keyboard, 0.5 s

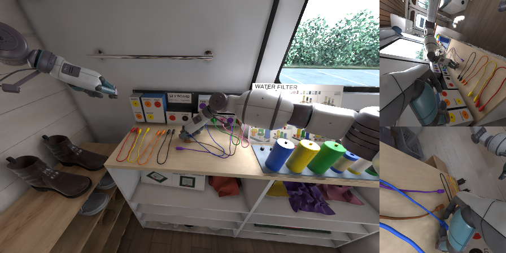R -2 450 542, -20 90 40, -89 0 -45, 14, tips 24 34 134, 26 82 135, 9 54 93. L -336 200 492, 5 76 65, -100 0 8, 13, tips 24 -34 133, 26 -82 135, 9 -54 93. Base. Head 0 35. Camera 454, 0 58 81, 100 0 0

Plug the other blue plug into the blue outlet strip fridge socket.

R> d2 f7 k11 q1 l6
